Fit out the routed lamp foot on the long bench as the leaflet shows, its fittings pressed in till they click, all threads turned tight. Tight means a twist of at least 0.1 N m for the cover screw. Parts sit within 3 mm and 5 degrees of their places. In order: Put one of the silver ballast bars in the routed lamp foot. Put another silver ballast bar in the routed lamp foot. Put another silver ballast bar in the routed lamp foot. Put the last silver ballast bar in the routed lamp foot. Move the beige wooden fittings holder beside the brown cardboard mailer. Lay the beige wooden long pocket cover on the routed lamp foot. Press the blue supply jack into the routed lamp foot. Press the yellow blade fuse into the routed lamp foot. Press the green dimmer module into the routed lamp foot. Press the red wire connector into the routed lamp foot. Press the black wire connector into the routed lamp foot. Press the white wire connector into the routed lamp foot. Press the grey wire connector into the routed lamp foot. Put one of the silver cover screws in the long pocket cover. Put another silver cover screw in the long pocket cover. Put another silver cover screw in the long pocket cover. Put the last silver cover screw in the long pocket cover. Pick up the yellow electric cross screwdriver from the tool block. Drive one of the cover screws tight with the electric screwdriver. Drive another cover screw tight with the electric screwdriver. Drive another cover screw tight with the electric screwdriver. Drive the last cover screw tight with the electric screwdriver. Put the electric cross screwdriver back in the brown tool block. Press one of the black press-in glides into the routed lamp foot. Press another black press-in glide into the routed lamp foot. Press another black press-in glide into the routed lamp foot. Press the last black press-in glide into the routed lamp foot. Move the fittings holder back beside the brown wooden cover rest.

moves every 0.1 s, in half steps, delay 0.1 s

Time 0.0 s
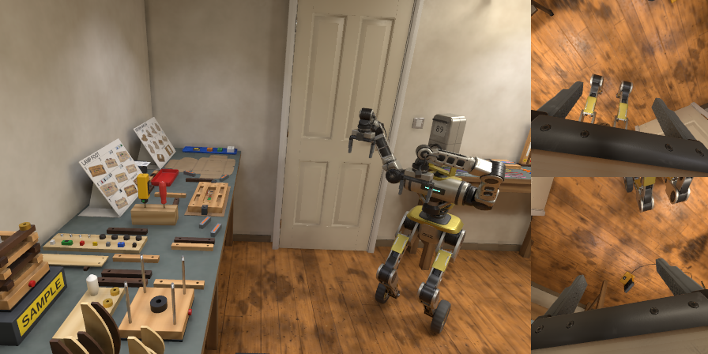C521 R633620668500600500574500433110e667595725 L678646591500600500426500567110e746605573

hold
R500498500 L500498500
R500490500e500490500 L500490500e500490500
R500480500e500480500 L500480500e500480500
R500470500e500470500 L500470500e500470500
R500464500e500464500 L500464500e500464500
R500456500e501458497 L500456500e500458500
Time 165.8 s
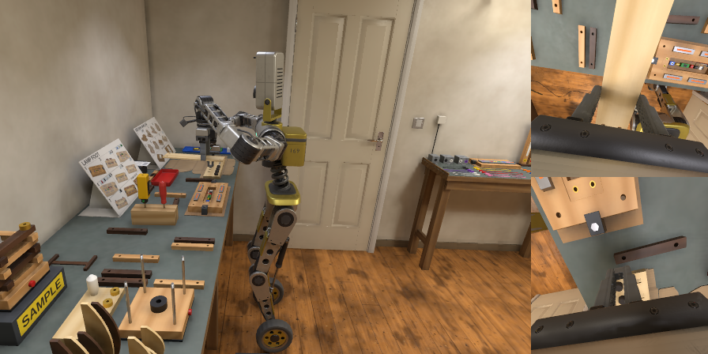C521 R428659700500600500400500498013e463599760 L443603570500600499506501600057e486578520

R519500404e431510444
R519502404e432510439
R517506405
R516510408
R515524421
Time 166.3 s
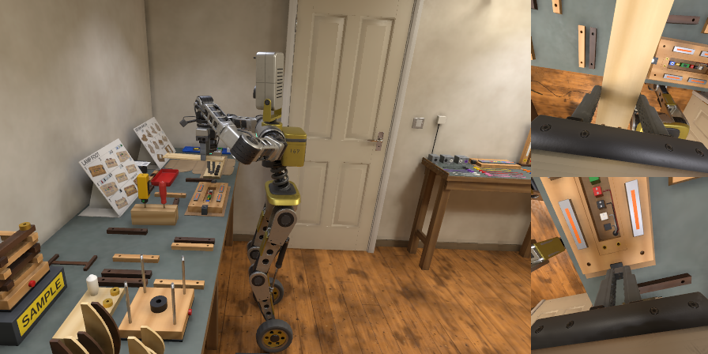C521 R433660674500600500400500498013e445602743 L443603569500600499506501600057e486578520

R512538439
R505554466
R503564489
R500556500
R500538500
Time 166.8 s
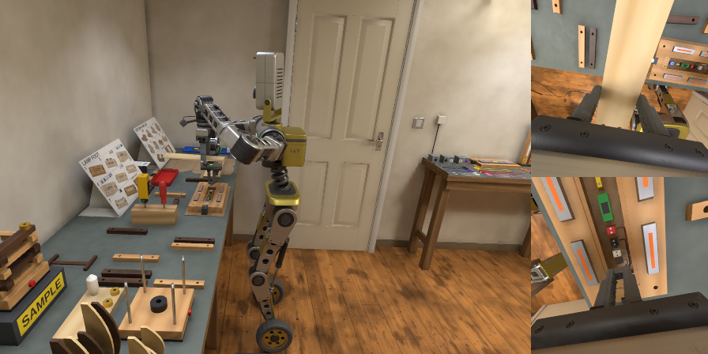C521 R435673663500600500400500498013e441610734 L443603570500600500506500600057e486578520

R500518500
hold
hold
R498508501
R500516500
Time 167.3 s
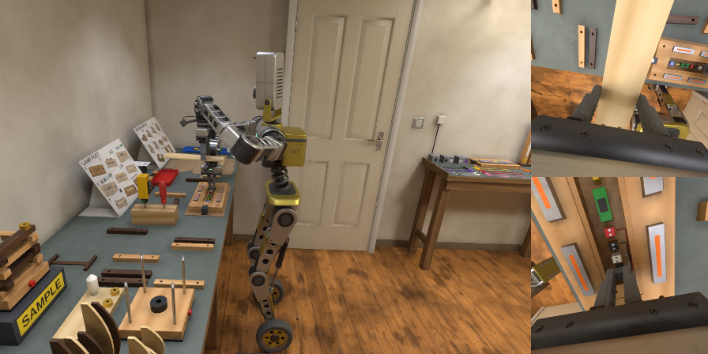C521 R435677663500600500400500498013e442612734 L443603569500600500506500600057e486578520

R500520500
R500516500
R500516500
R500516500
R500522500500502500500
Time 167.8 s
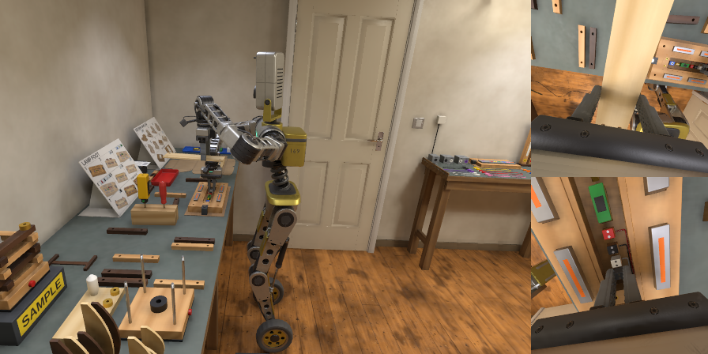C521 R435680663500600500400500498013e442613734 L443603570500600500506500600057e486578520

R500528500
hold
hold
hold
R501514502
R501502502499500498510 L495502503500502500500
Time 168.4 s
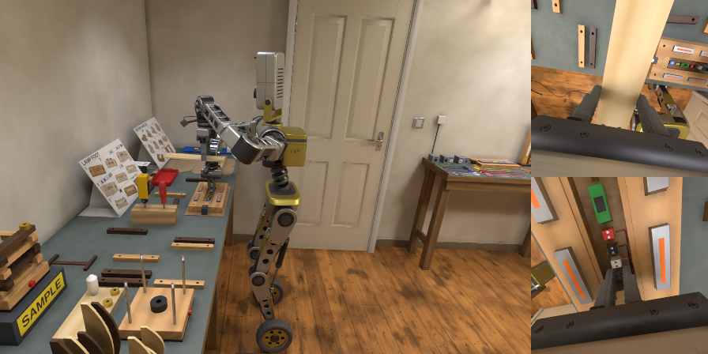C521 R435680663499600500400499499013e442613734 L443603570500600500506501600057e486578520

R500500500500500500508 L494512518500510500500
R500496500 L496526535500522500500
R500476500 L496544554500536500500
R498452501 L493556570500544500500
R498428501 L490562576500546500500
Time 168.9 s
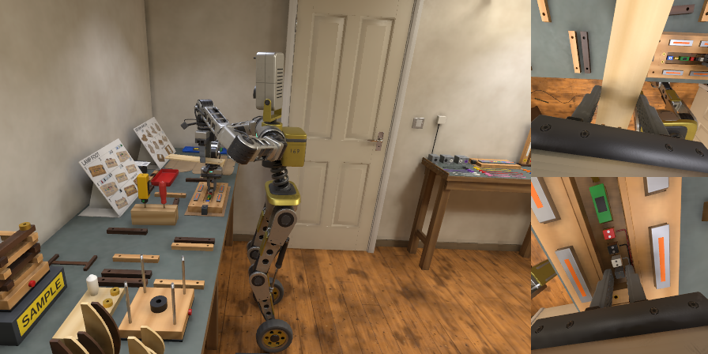C521 R435677663499600500400499499021e442611734 L442610578500600499526501597057e479579523

R500414504499502498500e494452509 L490562576500548500500e446508531
R498422532500516500500 L492560575503548501500e446512535
R496440563500530500500 L492560575503546501500e446516538
R494462586499536498500 L490560576500548500500e443516544
R493476596501538497500 L490560576500548500500
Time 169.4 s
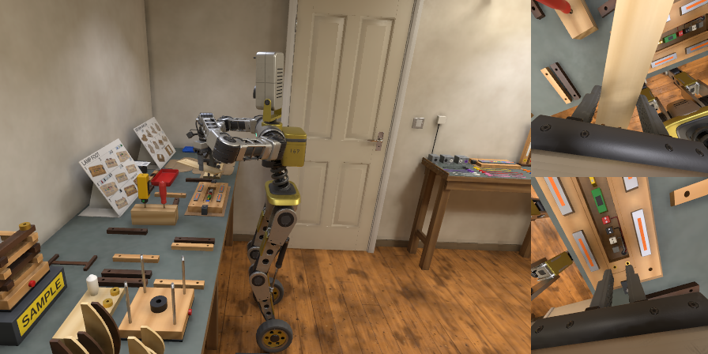C521 R434658672499600500401500513021e448601746 L440627599500600500565500576057e464583534

R492484599502538499500 L491560573501546502500
R492488599501536502500 L491562573501546502500
R492490599500536500500 L491562573500548500500
R493492600502536499500 L491562573500548500500
R493492600502538499500 L492564571502546499500
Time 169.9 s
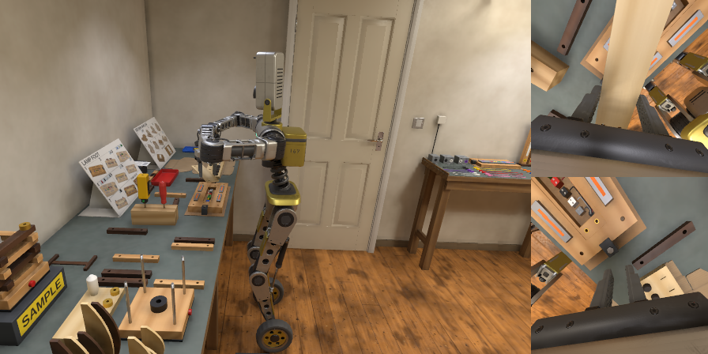C521 R432654699500600500412500547021e469597764 L437644619500600499592500540057e450591550

R492492599500538500500 L493568565502546499500
R492492599500536500500 L493568554501544502500
R492490599500536500500 L495568538501536502500
R492490599502536499500 L498568520501522502500e495532522
R493490596502536499500 L500566507e499526510
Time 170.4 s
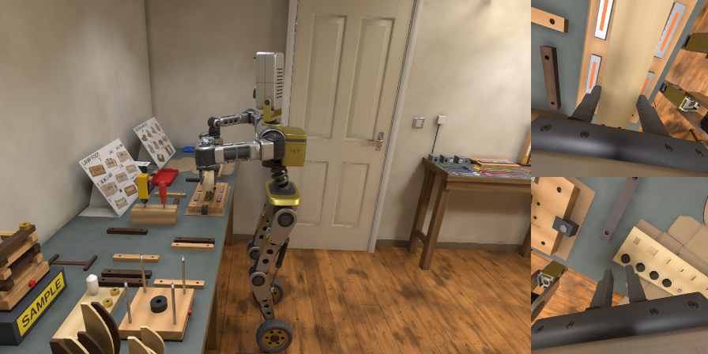C521 R430652726500600499433500574021e488594771 L435662633500600500600500503057e444601563

R494492579501530502500 L500554500
R495494557501520502500 L500536500
R497498530502510499500 L500518500
hold
hold
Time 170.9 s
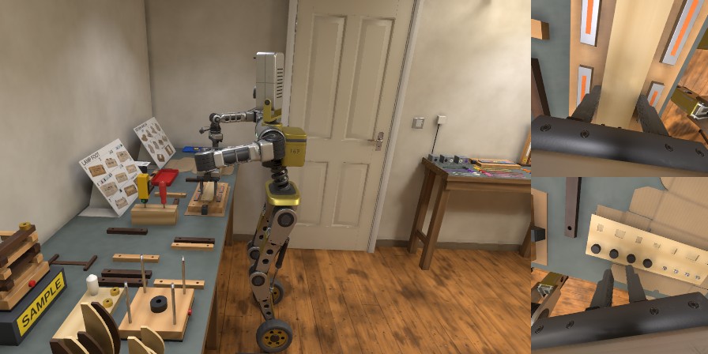C521 R429650742500600500449500586021e494593772 L435673634499600500600501501057e445605563

hold
hold
R500500500
L500504500501500497500
L503510501503500493500
L503514501503500493500
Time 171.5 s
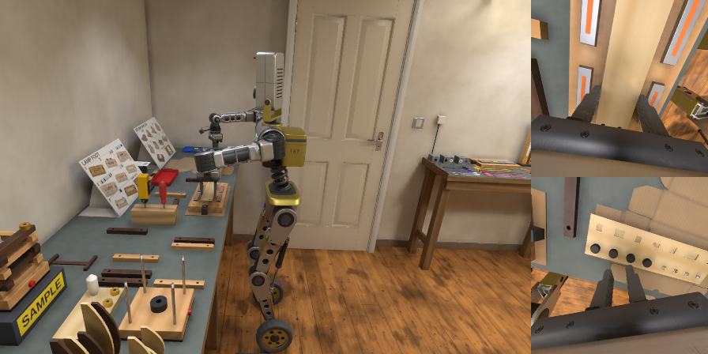C521 R429650741500600500449500586021e494593772 L435674634501600500600499501057e445605563

L501514502
L500510500
L496504498
L494502494
L496504498499500503500
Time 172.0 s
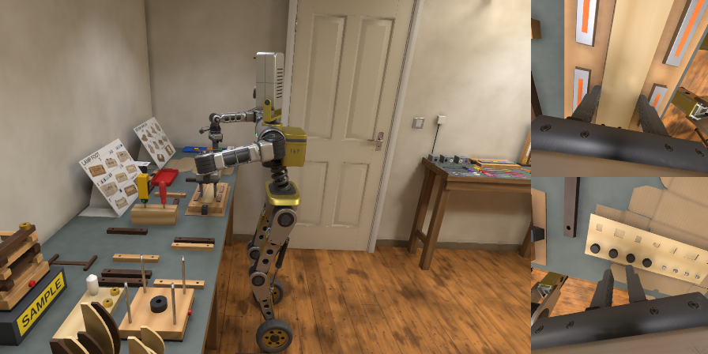C521 R429650741500600500449500586021e494593772 L435676633503600501600497501057e445607563

L499504498499500506500
L499504498499500506500
L500504500
L503504501
hold
hold
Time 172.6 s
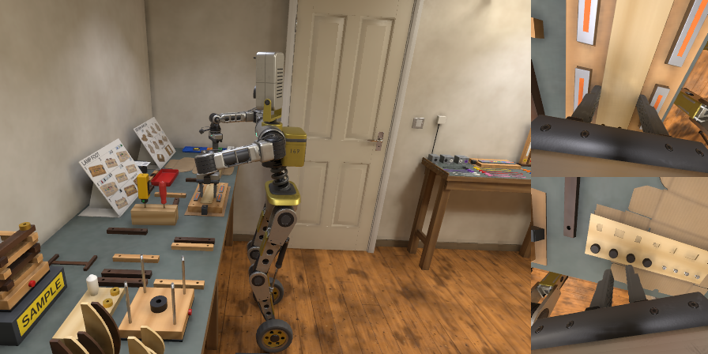C521 R429650741500600500449500586021e494593772 L435676633500600500600500501057e445607563

R502506522500488500500 L503502501500500500510
R500512547500474500503 L503498501500500500509
R502516572500462500500 L501476502
R504520587500452500500 L501454502
R505524596500448500500 L500434500
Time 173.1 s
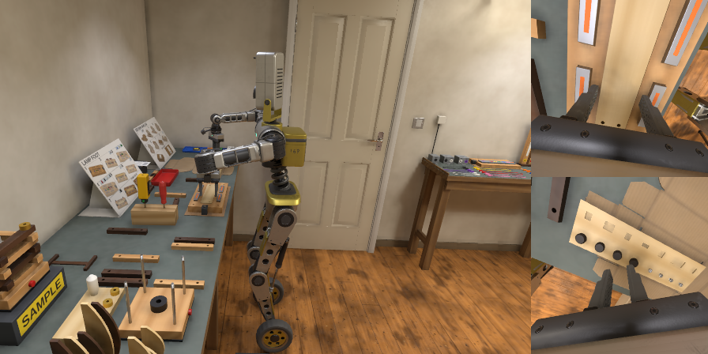C521 R429654755500600500428500569024e499593773 L435672634500600501600500501066e445605563

R504524594500448500500 L500426496500498500500
R504524594500446500500 L494426471499490498500
R504524594501446502500 L490434441499484498500
R504528591501446502500 L488448418500480500500e534464425
R504534587500446500500 L489460409500478500500
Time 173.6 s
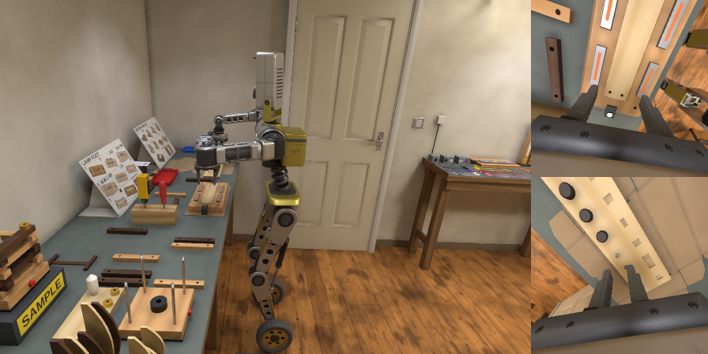C521 R430660781500600500404500527024e500592773 L434654623500600501599500512066e449595552

R503544573500450500500 L486468405500478500500
R499548557501458502500 L485472403499480498500
R500542531503474501500 L484474402497478499500
R501530509 L484474402498478501500
R500516500 L484474402500478500500
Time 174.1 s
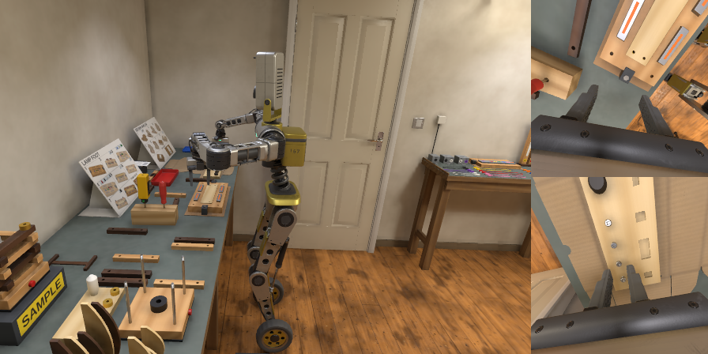C521 R430671793500600500400500497024e496594772 L430646596500600500595500532066e464591533

R500504500500500500500 L486474401500480500500
L484474402500480500500e558488460
L485476406500480500500e551486469
R499500498 L489480425499482498500
L494486445497488499500
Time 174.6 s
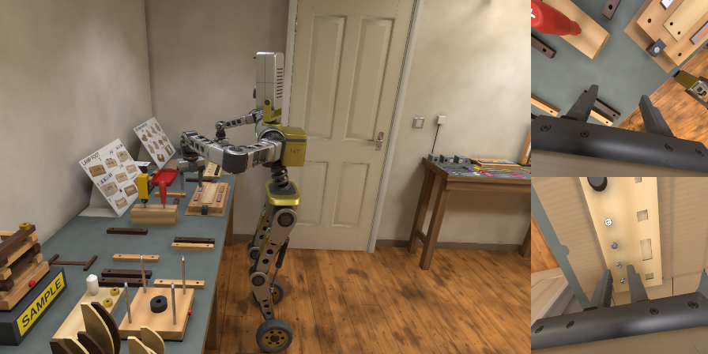C521 R430672793500600500400500497024e495594772 L426639573500600501588499547066e477589523

L496492470498494501500
hold
hold
hold
hold
R501514502
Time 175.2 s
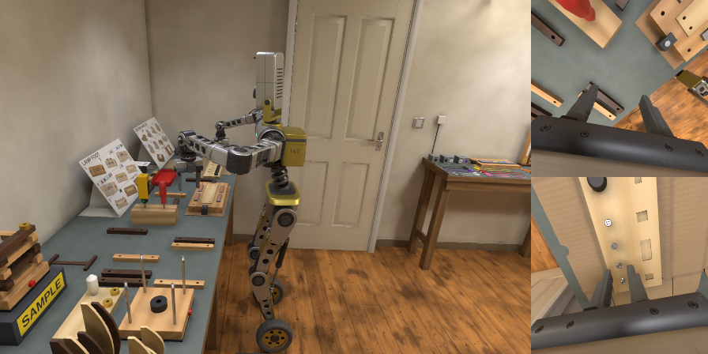C521 R430672793500600500400500497024e495594772 L426638568500600500586500551066e481589521

R501528502
R501534502
R501528502500502500500
R502518499
R500510500
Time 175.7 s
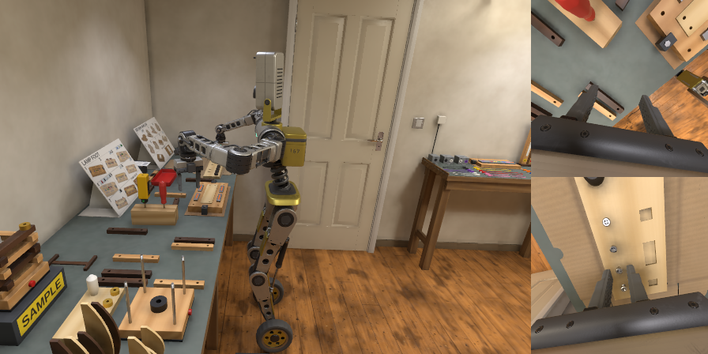C521 R430679794500600500400500498024e493595772 L426638568500600500586500551066e481589521

R500504500
hold
R500500500500500500476
hold
hold
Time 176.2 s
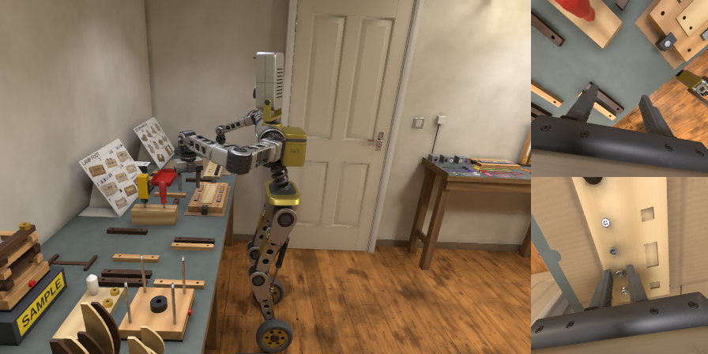C521 R430679793500600500400500498010e493596772 L426638568500600500586500551066e481589521

hold
R500496500
R500476500
R500454500
R500436500
R501430494
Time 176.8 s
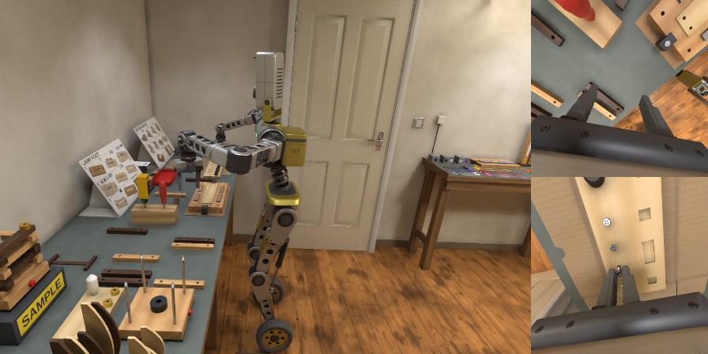C521 R430673793500600500400500498009e496594772 L426638568500600500586500551066e481589521

R499436463
R499448430e527498502 Le499500498
R500466408
R501482398
R502494396
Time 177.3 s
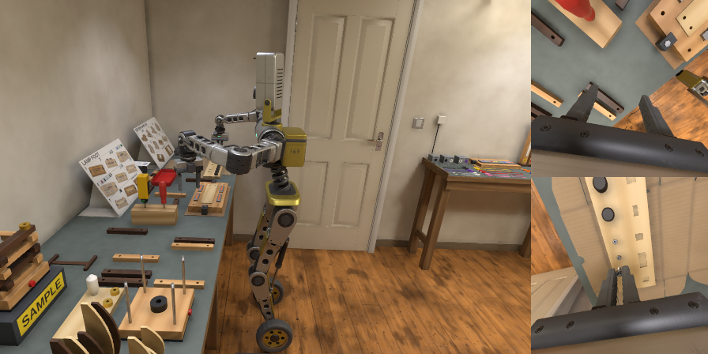C521 R430659781500600501400500498009e501593773 L426638568500600500586500551066e481589521

R501498394
R501500394
R499500395
R499500395
R501500394
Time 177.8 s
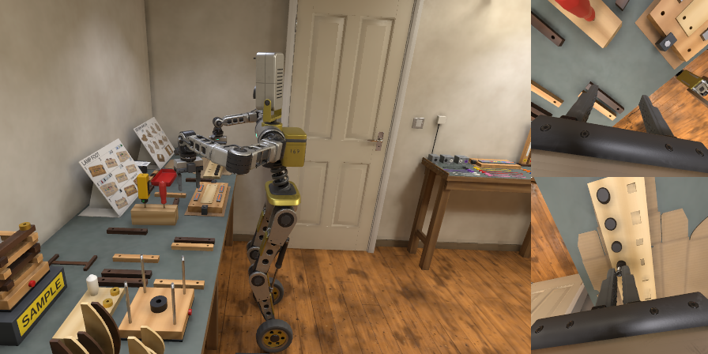C521 R431658752500600501400500498009e499593773 L426638568500600500586500551066e481589521

R501498394
R499498395e445510491
R499500395e436508488
R502500396e427506481
R501498394
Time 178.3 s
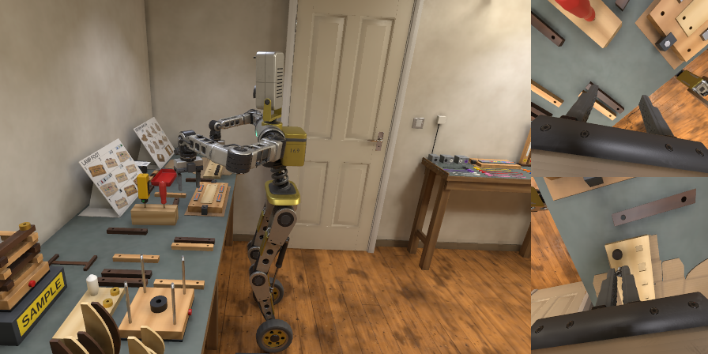C521 R431658721500600500400500498009e481596769 L426638568500600500586500551066e481589521

R499498395
R499498395
R499498395
R501498394
R502500396e417510429
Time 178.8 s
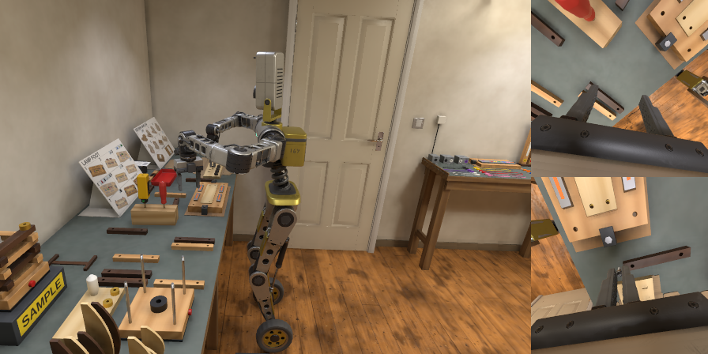C521 R431658692500600500400500498009e458600756 L426638568500600500586500551066e481589521

R499498395e422504426
R499498395
R502498396
R502498396
R501498394
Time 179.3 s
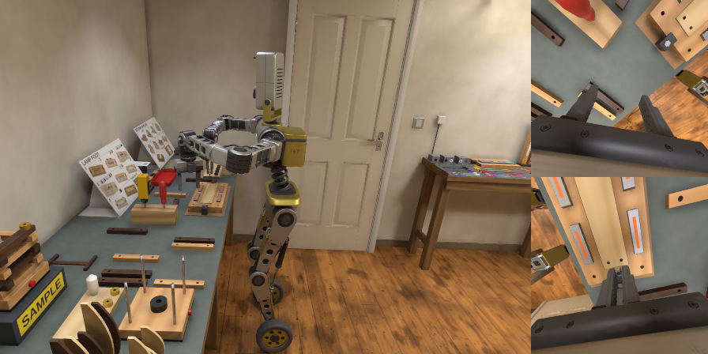C521 R431657664500600501400500498009e439602733 L426638568500600500586500551066e481589521

R501500394
R499500395
R499500395
R500504397
R501510398
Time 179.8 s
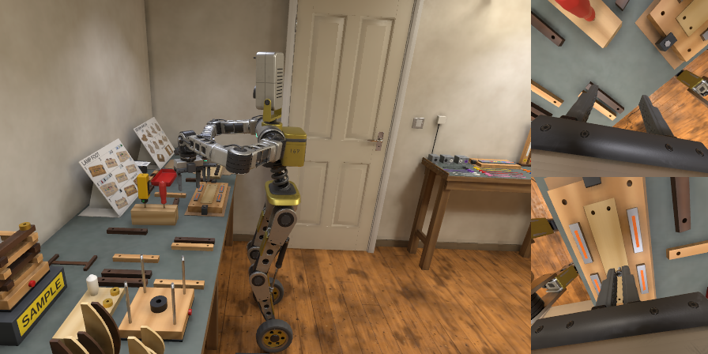C521 R431657635500600501400500498009e431603704 L426638568500600500586500551066e481589521

R501524413
R500536432
R500536462
R500530488
R498528501
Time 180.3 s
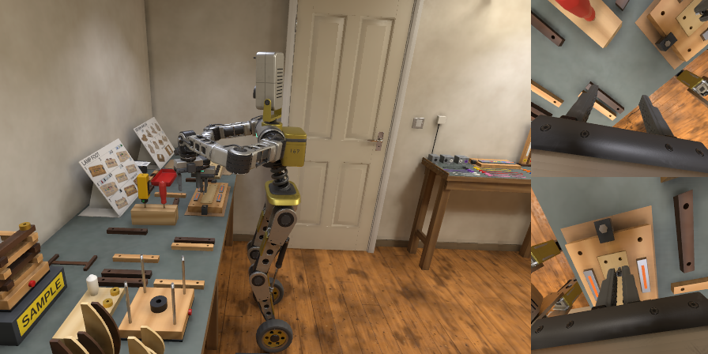C521 R432664618500600501400500498009e432607690 L426638568500600500586500551066e481589521

R498528501
R500518500
R500506500
hold
hold
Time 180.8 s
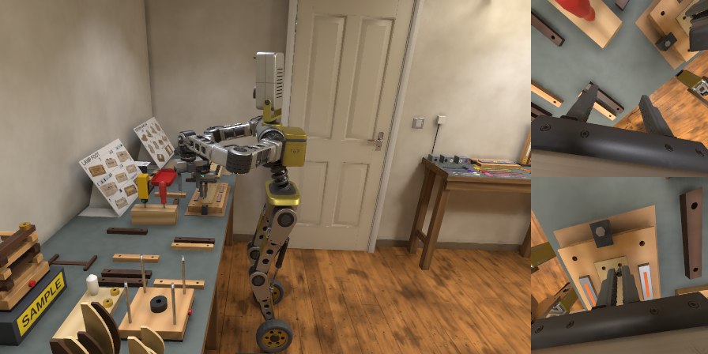C521 R432669618500600500400500498009e432609690 L426638568500600500586500551066e481589521

R500508500
R500518500
R500520500
R500518500
R500518500
R500516500
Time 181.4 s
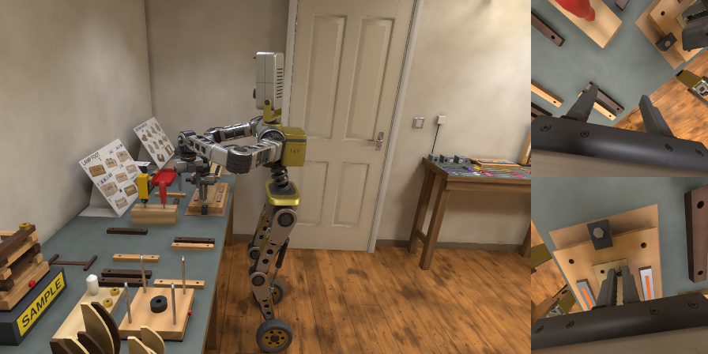C521 R432673618500600500400500498009e433612689 L426638568500600500586500551066e481589521

R500510500
hold
hold
R500500500
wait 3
R500500500500500500510
R499500498500500500507
R499502498500502500500
hold
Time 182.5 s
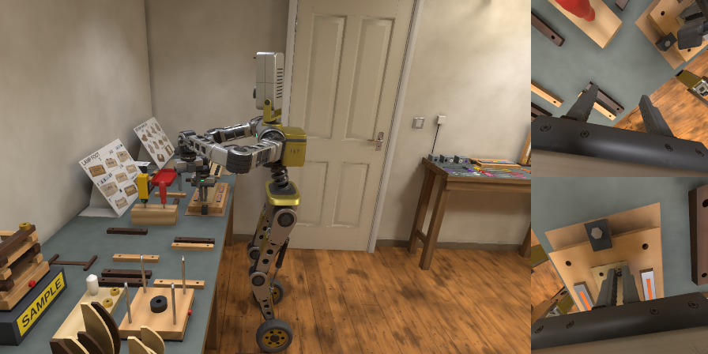C521 R432675618500600500400500499009e433612689 L426638568500600500586500551066e481589521

hold
hold
hold
hold
R500488500
R500464500
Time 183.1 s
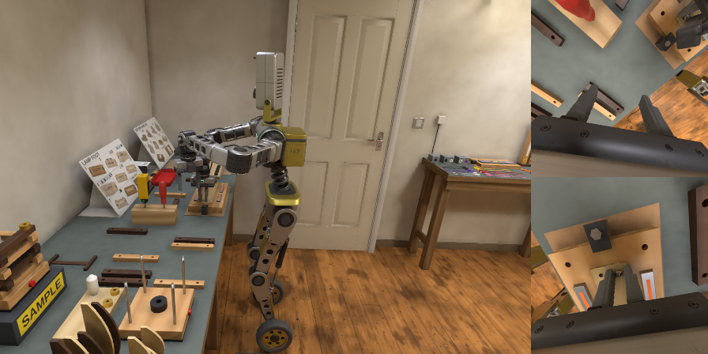C521 R432675618500600500400500499016e433612689 L426638568500600500586500551066e481589521

R501446513500500500503
R501446548
R500456580
R498474600
R498488604500500500504
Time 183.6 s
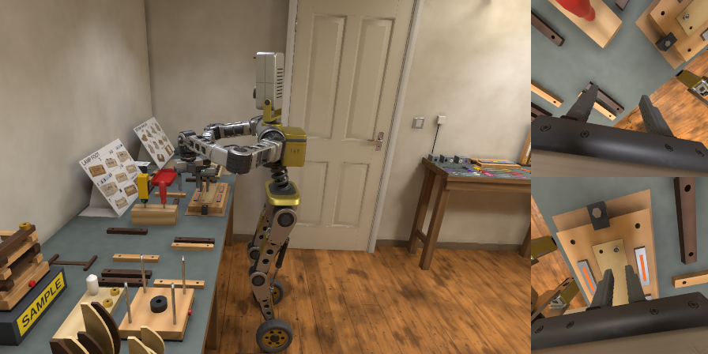C521 R432663630500600500400500499019e431606705 L426638568500600500586500551066e481589521

R499498606
R499500606
R500502608
R500502608
R499502606
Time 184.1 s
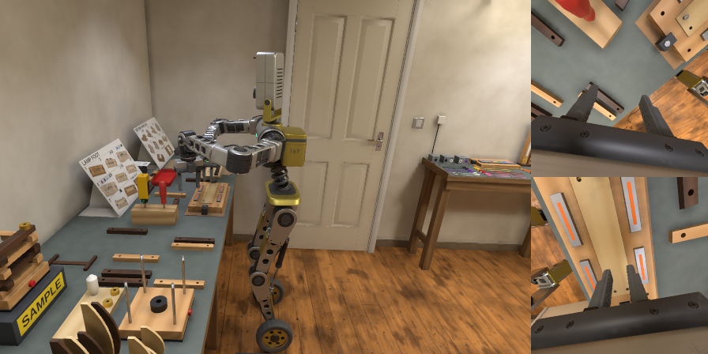C521 R431662659500600500400500499023e440604733 L426638568500600500586500551066e481589521

R499500606
R499500606
R499502606
R499502606
R500500608
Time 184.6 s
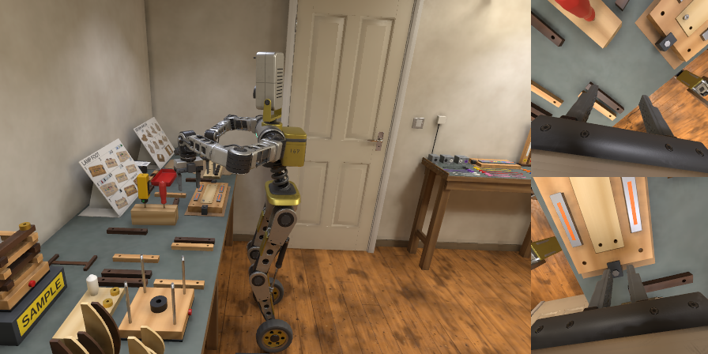C521 R431662687500600500400500499023e459601757 L426638568500600500586500551066e481589521

R501500605500498500500
R499500606
R499502606
R499502606
R500502608
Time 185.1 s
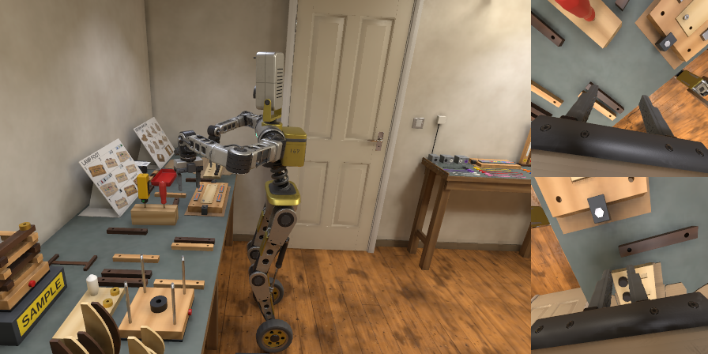C521 R431662716500600499400500498023e482597769 L426638568500600500586500551066e481589521

R499500606
R499500606
R499500606
R499500606
R500500608
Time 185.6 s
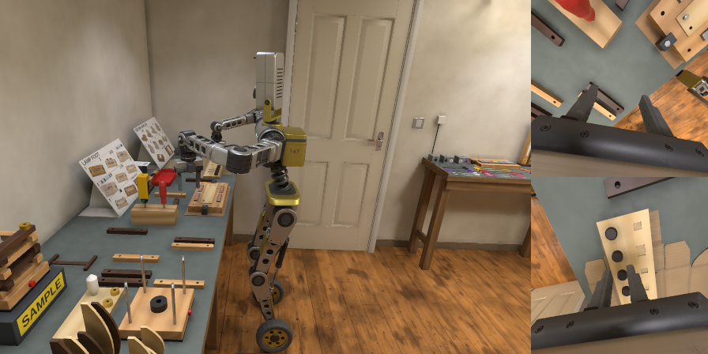C521 R431663745500600499400500498023e497593773 L426638568500600500586500551066e481589521

R500502608
R499504606
R498508604
R500516599
R500530584
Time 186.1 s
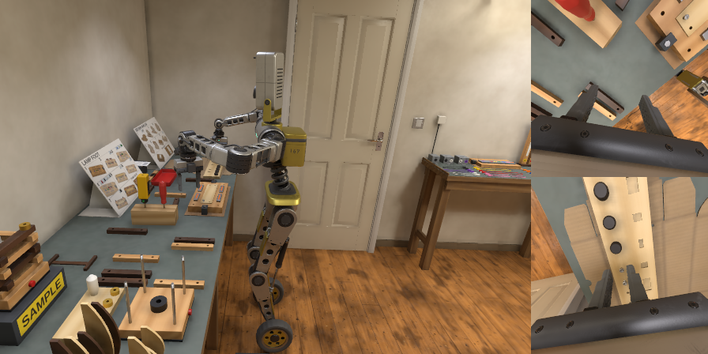C521 R430663771500600499400500498023e501592773 L426638568500600500586500551066e481589521

R499538559
R499536529
R500526507
R500512500
hold
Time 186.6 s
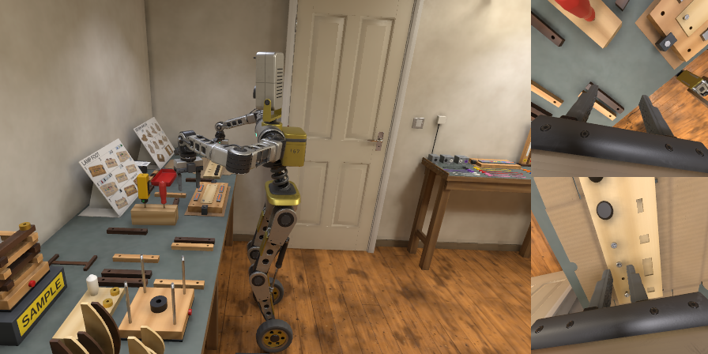C521 R430672784500600499400500498023e498593773 L426638568500600500586500551066e481589521

hold
R502514499
R503528501
R501532502
R500528500
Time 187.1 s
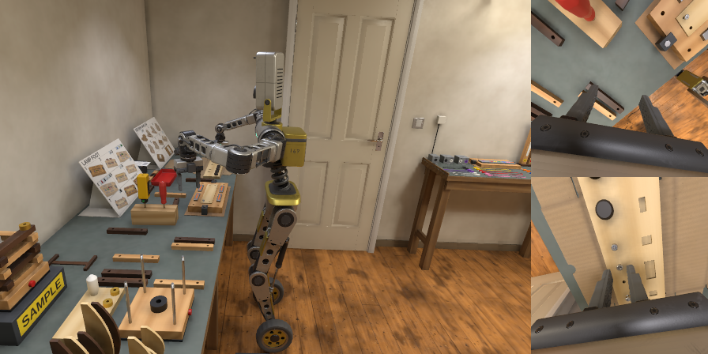C521 R431676784500600500400500498023e496594773 L426638568500600500586500551066e481589521

R500518500
R500510500
hold
hold
R500500500500500500476
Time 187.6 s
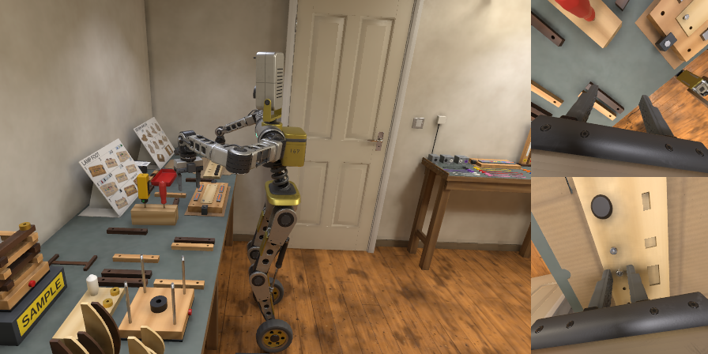C521 R431679784500600500400500498023e495595772 L426638568500600500586500551066e481589521

hold
hold
hold
R499496498
R500476500
R500454500
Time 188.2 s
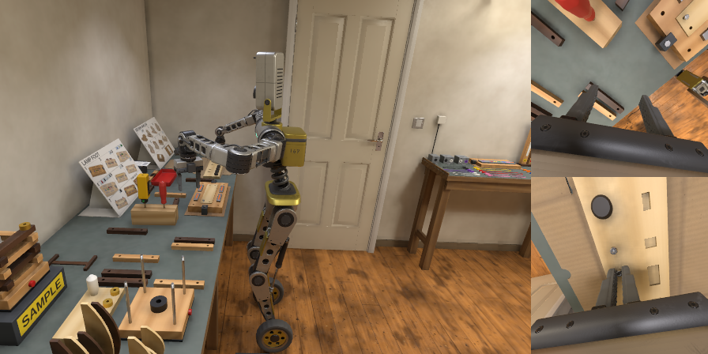C521 R431679784500600500400500498009e496594773 L426638568500600500586500551066e481589521

R500436500
R501430494
R501436464
R504448430
R504466406
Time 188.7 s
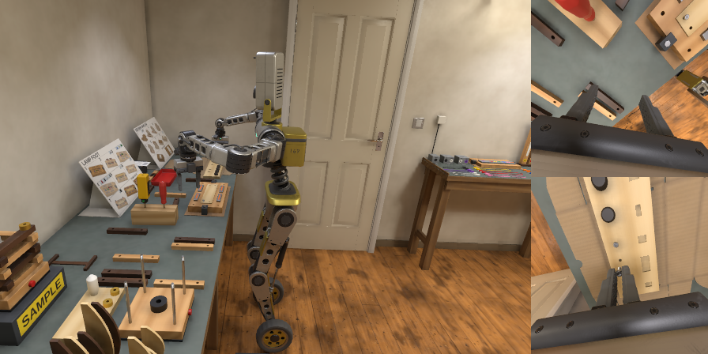C521 R431662779500600500400500498009e502591773 L426638568500600500586500551066e481589521

R505482396
R505494394
R505498394
R505500394
R505500394
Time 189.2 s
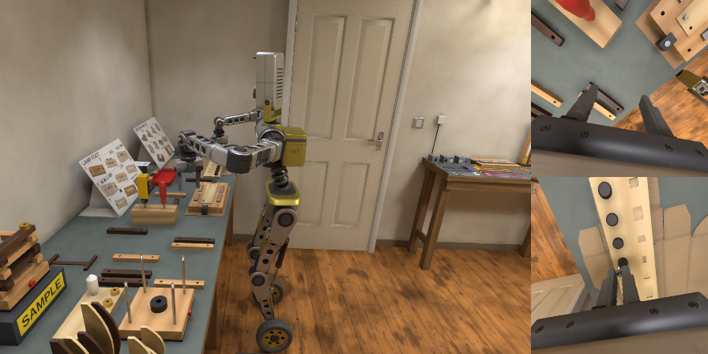C521 R432658754500600500400500498009e501591773 L426638568500600500586500551066e481589521

R505498394
R505498394
R504498392
R504500392e427520484
R505500394
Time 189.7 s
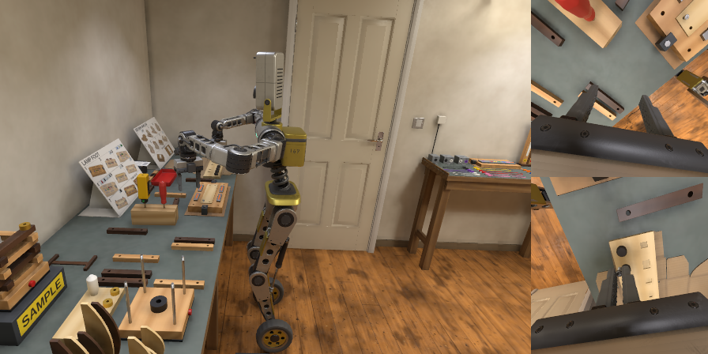C521 R434658722500600500400500498009e485597770 L426638568500600500586500551066e481589521

R504498395
R505498394
R505498394
R505498394
R505498394
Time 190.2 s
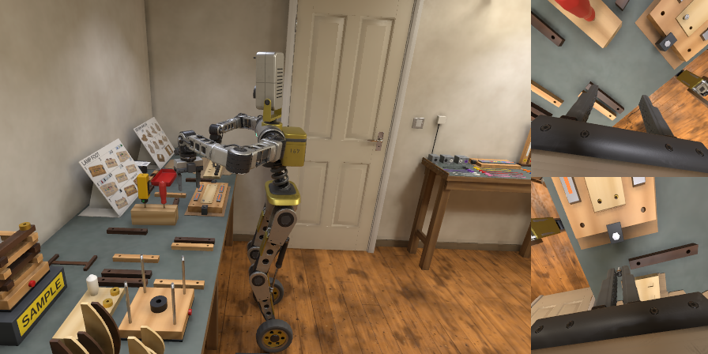C521 R435658693500600500400500498009e461604758 L426638568500600500586500551066e481589521

R502498393e413516419
R502500393e420512411
R505498394e428512406
R507498393
R505498394
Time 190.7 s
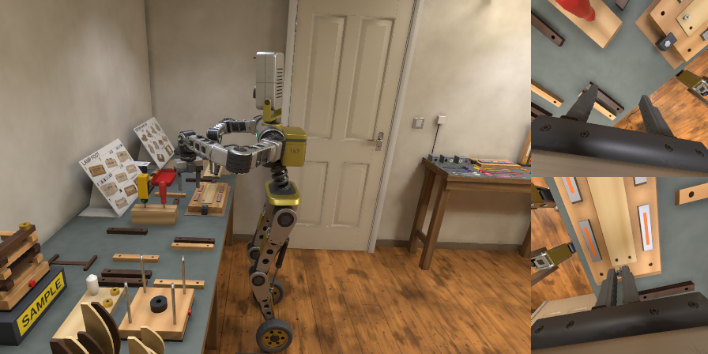C521 R437657665500600500400500498009e440608733 L426638568500600500586500551066e481589521

R505498394
R505500394
R505500394
R505504394
R505510396
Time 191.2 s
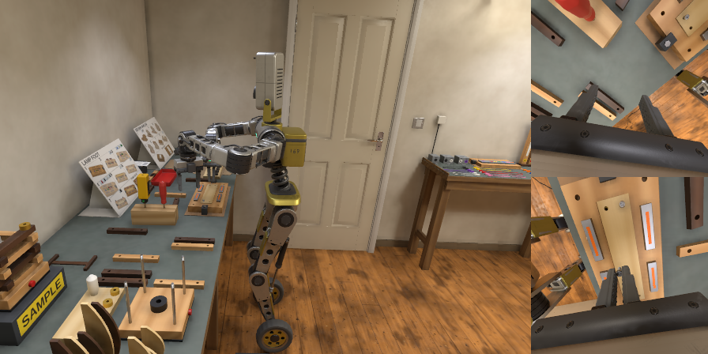C521 R438657639500600500400500498009e433609710 L426638568500600500586500551066e481589521

R504524411
R505536431
R502536461
R500530488
R500528500500502500500
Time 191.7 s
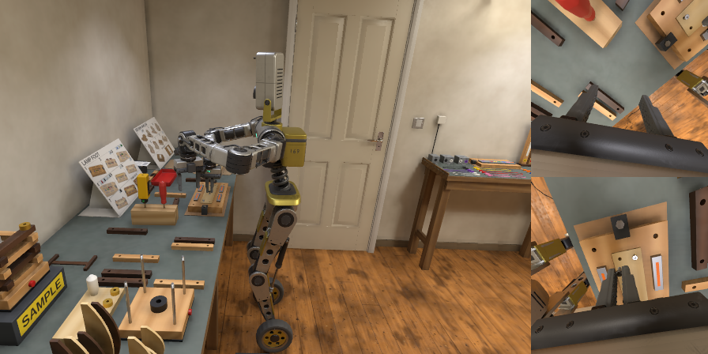C521 R439664617500600500400500498009e433613690 L426638568500600500586500551066e481589521

R499528503
R500518500500500500500
hold
hold
R500510500
